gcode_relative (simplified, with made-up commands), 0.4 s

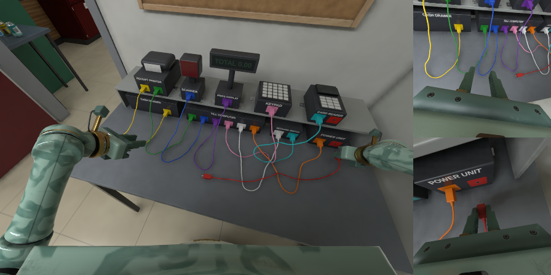R 463 -566 43, 49 -13 -86, -25 -97 0, 18. L 430 232 198, 59 -37 -72, -53 -85 0, 33. Base. Head 0 53. Camera 119 0 629, 60 0 -80, 0 -100 0

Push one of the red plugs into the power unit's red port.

T1 G91 G1 X31.8 Y-9.9 Z0.5 A0.0 B0.0 C0.0 S0.0
